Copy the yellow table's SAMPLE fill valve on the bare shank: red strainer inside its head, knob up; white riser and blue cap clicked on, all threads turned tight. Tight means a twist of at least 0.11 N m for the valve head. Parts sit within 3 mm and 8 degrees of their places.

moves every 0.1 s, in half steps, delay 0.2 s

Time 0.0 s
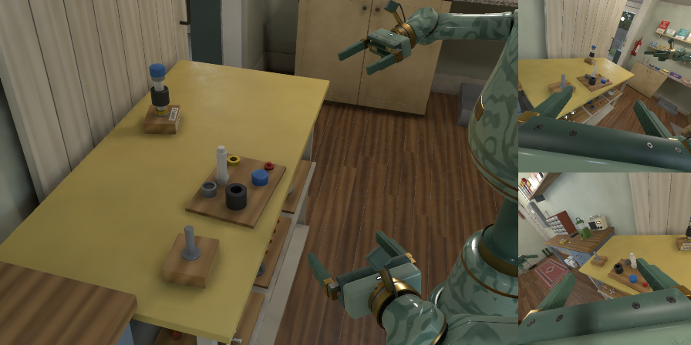C537 R559635541415527455457512589110e671606537 L538652400469521593594491534110e614604329

hold
B501503500
B504512498
B509524496
B513535495
B516544494
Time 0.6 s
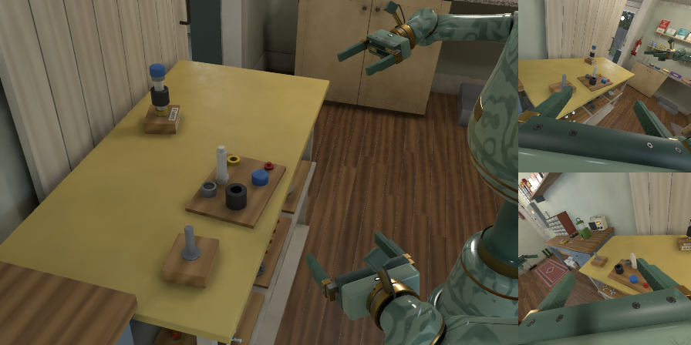C537 R558636539415527455457513589110e670606535 L537651399469521593594491533110e613604327

B519551493
B520555492
B521556492
B521555492
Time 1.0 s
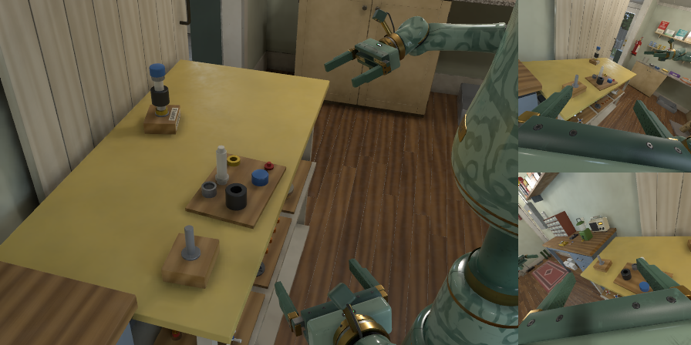C537 R547635523414527457459512590110e660606519 L523652382471521593594491531110e599604312

B519552493
B516546494
B513537495
B510525496
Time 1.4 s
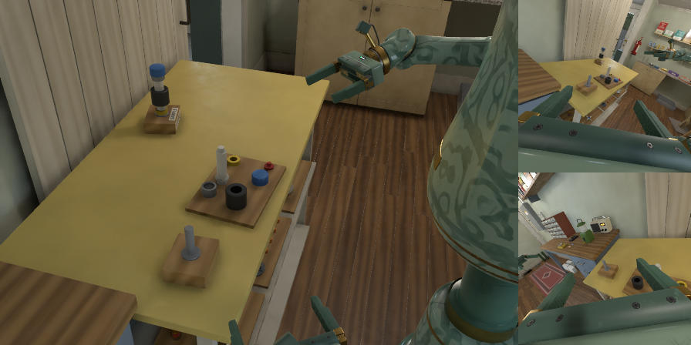C537 R536635507413527459461512591110e647606498 L509652367473521594595490529110e582604293

B505513498
hold
hold
hold
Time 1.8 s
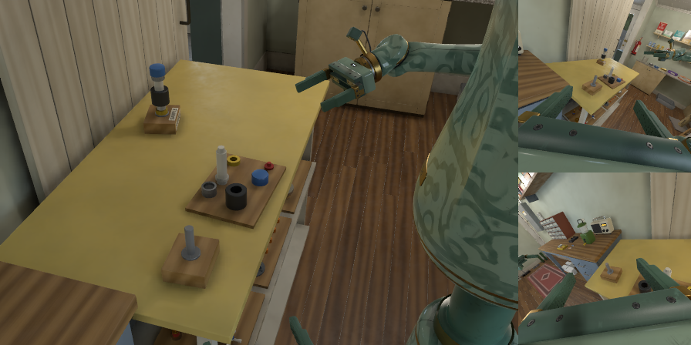C537 R529635498413527460462512592110e641606488 L501652358474521594595490528110e573604283

hold
hold
hold
hold
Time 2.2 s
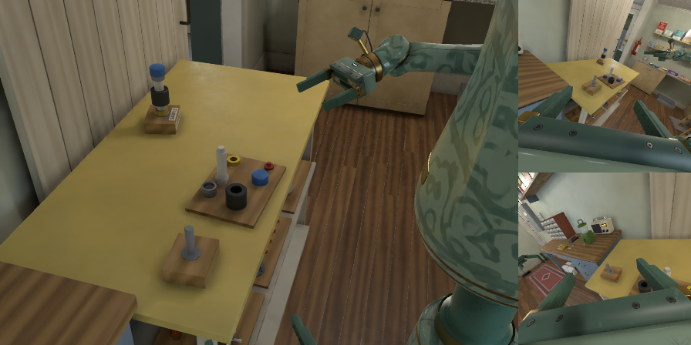C537 R530635498413527460462512592110e641606488 L501652358474521594595491528110e573604283

hold
hold
R497500503501502499460 L501498501
R481504523502508493460 L511486520497504500500
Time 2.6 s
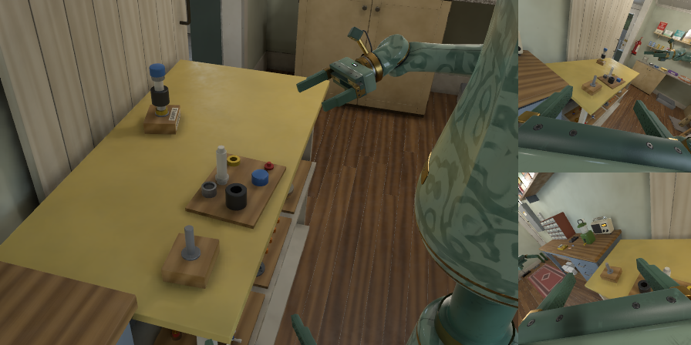C537 R530635498413527460462512592110e641606488 L502651359474521594595491528110e573604283

R463508548505514487463 L520470542494508500500
R446510574508520482500 L529458563491510503500
R436512587508524476500 L533450576490512504500
R432514591509528475500 L537446581490514501500
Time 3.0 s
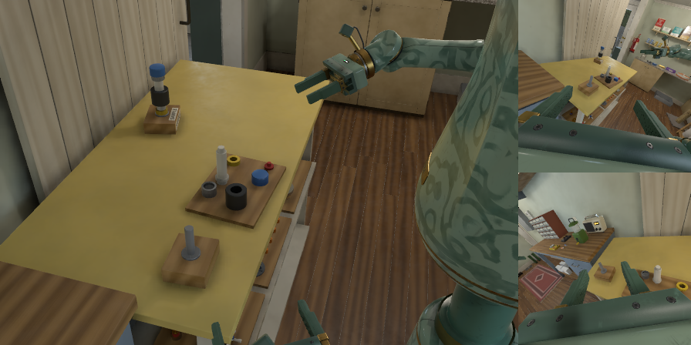C537 R524637505412534467469512594058e638605491 L504647365477523595596491525110e573602282

R431514594509528475500e426482544 L537444581490516501500
R434512594509528475500e419484537 L538446579489516502500
R434512594511530474500 L538448579489514502500
R436512592511528474500 L539448581490514501500e433498516
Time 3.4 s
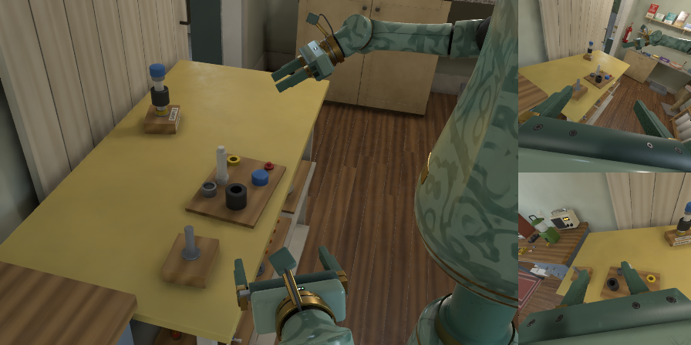C537 R510640524415550486489510599058e624602502 L512636382487530594599495516110e565598278

R440510588511526476500 L539448584490516501500e453524538
R451508573509524481500 L539450584489516502500
R461506555506520483500 L538450582489514502500
R475504534503512489500 L538450582489514502500
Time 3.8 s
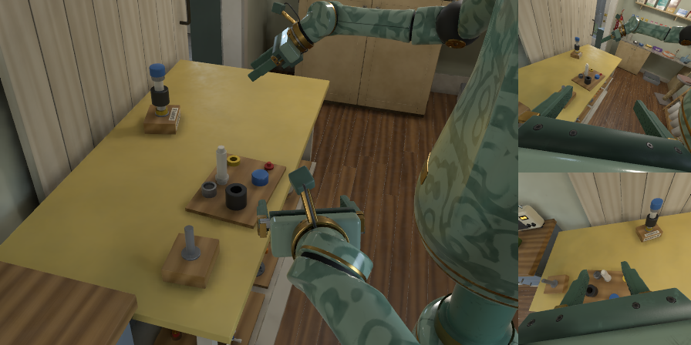C537 R496642543424565505510504599058e604598507 L520625400496537593600497505110e552598281

R487502518503506494500 L539450584489516502500
R495502507 L539452584487516504500
R500500503 L539454584487516504500
L539454584489516502500
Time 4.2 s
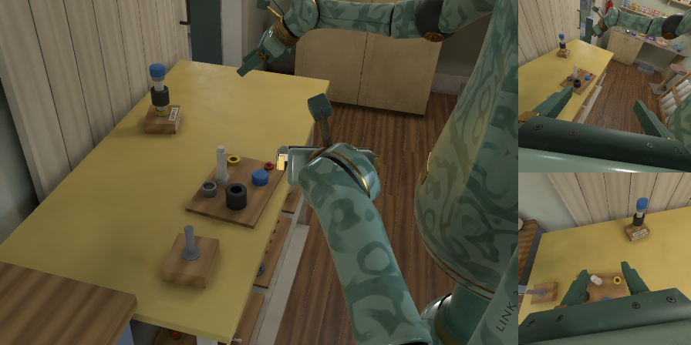C537 R492643550429569513518500598058e593594507 L528615418506544590600499494110e544608298

L539456584489516502500
L537458581489516502500
L535460576490514501500
L532468563491512503500
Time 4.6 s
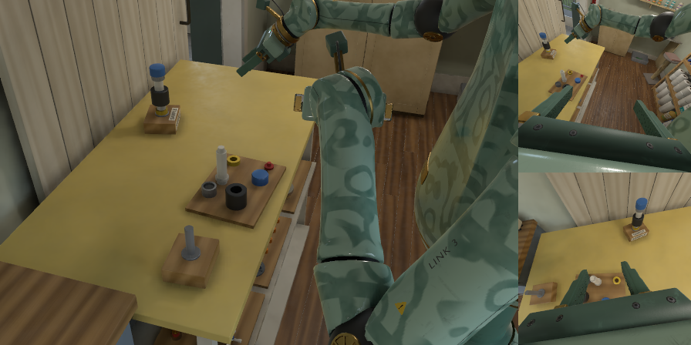C537 R492643550429569513518500598058e592594507 L536606434513551585599500484110e530610322

L525476548494510503500
L515484527496506501500
L507490513
hold
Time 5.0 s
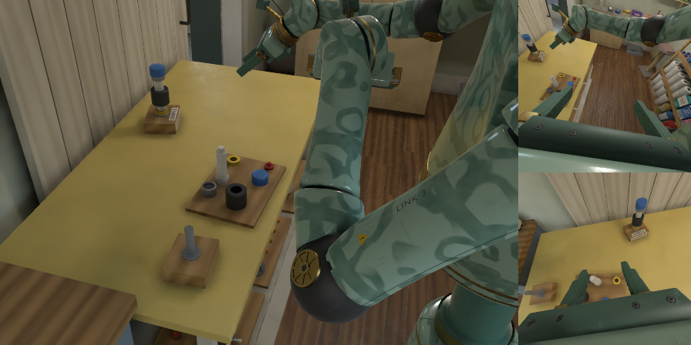C537 R492644551429569513518500598058e592594507 L543599449521557580597500475110e522605342

hold
hold
R501502499 L501500499
R500508500e501506504 L500508500e496506498
R500516500e501512507 L500518500e489510497
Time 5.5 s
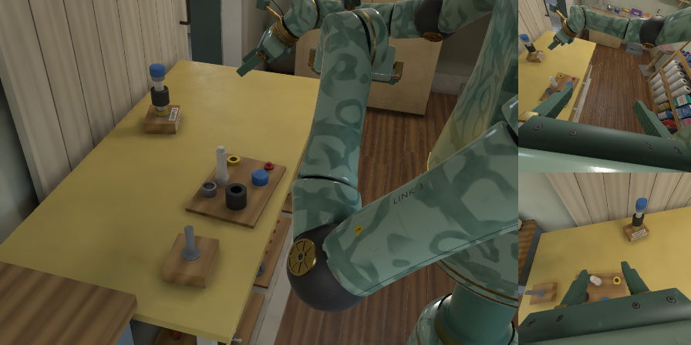C537 R492643550429569513518500598058e592594507 L543598450521558579597500475110e521604345

R500526500e503520509 L500528500e486518497
R500534500e503528509 L500534500e485524495
R501544499e501534507 L501544499e487532495
R501550499e498538504 L501550499e490536493
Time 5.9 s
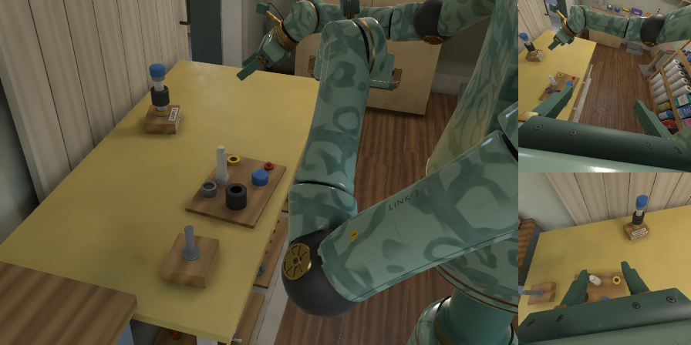C537 R491647550429569513518500598058e593597508 L543602450521557579597500475110e520606345

R500548500e498538504 L500548500e492536494
R500544500e500538506 L499544499e492536497
R500540500e503538506 L499540499e493538498
R501540499e501540504 L501540499e493538498
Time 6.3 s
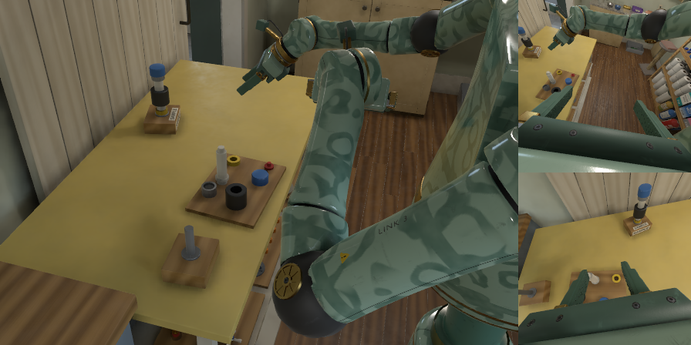C537 R492656550429570513518500598058e593605509 L543611450521557579597500474110e518613343

R500540500e501538504 L501542499e493538498
R500540500e501538504 L501540499e492538500
R500540500e501540504 L500540500e493538501
R501540499e503538506 L500540500e493538501
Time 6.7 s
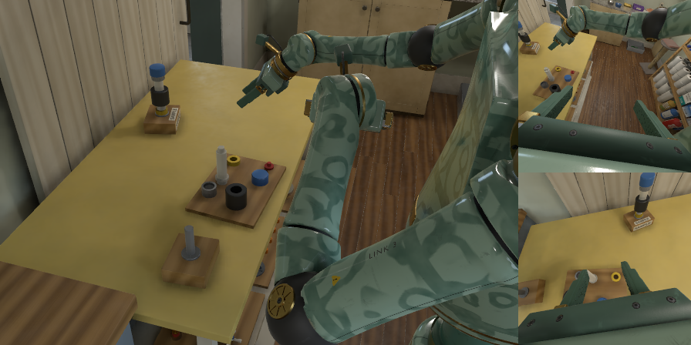C537 R491667550429569513518500598058e593613510 L543622450521557579597500475110e516621343

R501542499e501538504 L500542500e494538500
R500540500e500538503 L501540499e494538500
R500538500e501538504 L501538499e493538501
R500536500501500499500e503538506 L500536500e491538503
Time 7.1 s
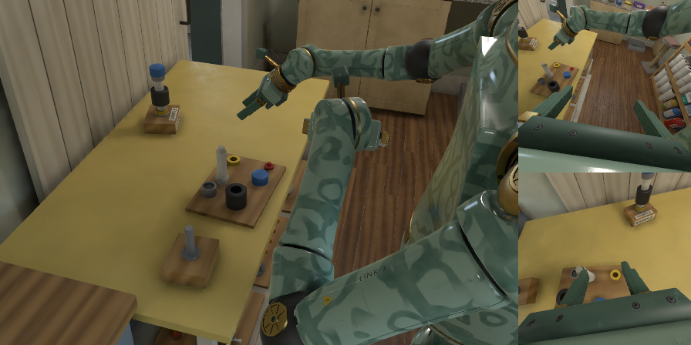C537 R492675550429570513518500598058e593621511 L543629450521557579597500474110e515630343

R501540499e503538506 L500540500e491538503
R501540499e503538506 L501540499e491538503
R500538500e503538506 L501540499e493540501
R500540500e503538506 L500540500e491540503
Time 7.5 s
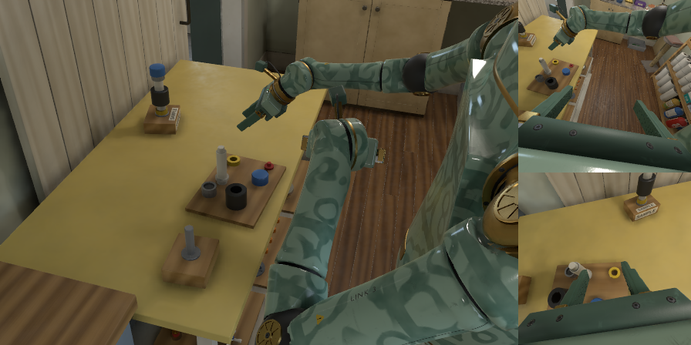C537 R492685550430570513518500598058e594629512 L543639450521557579597500474110e513638343

R500542500e503540506 L500542500e491540503
R500542500e503540506 L500542500e491542503
R501542499e503540506 L501542499e491542503
R501540499e503540506 L501540499e490540501
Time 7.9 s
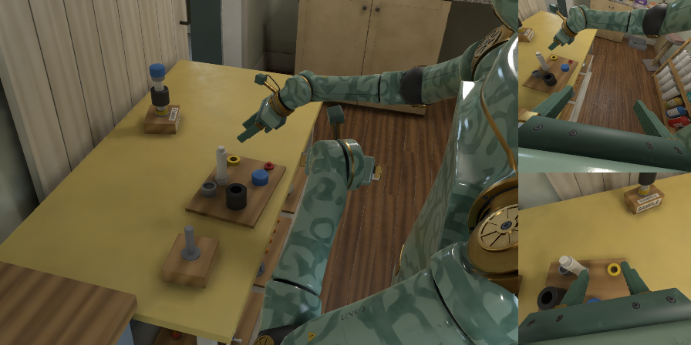C537 R491693550430570513518500598058e594638514 L543648450521557579597500474110e511646344

R500538500e503538506 L500540500e489538502
R500534500e503536509 L500536500e488538505
R500528500e505532512 L501530499e487536507
R500520500e505524512 L501520499e487526507
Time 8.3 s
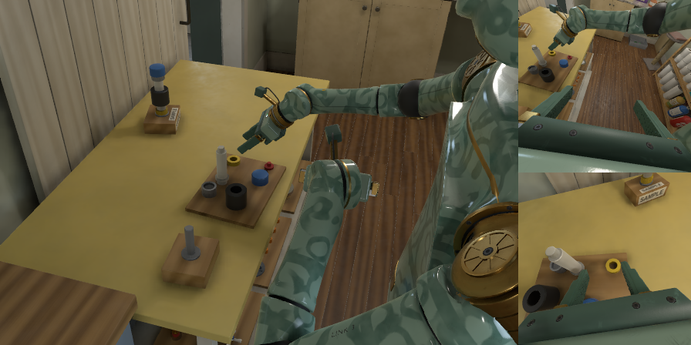C537 R491702550430570513518500598058e594646515 L543657450521557579597500474110e509655344

R500510500e504512507 L501510499e490512504
R501500499e501502501 Le497500500
Re500498500
hold
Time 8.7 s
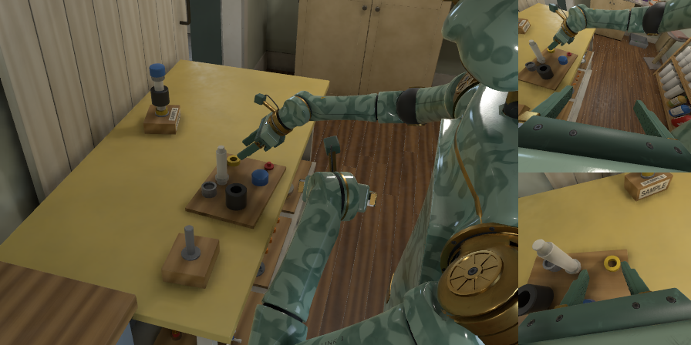C537 R491707550430570513518500598058e595651517 L543662450521557579597500474110e507660346

hold
hold
hold
hold
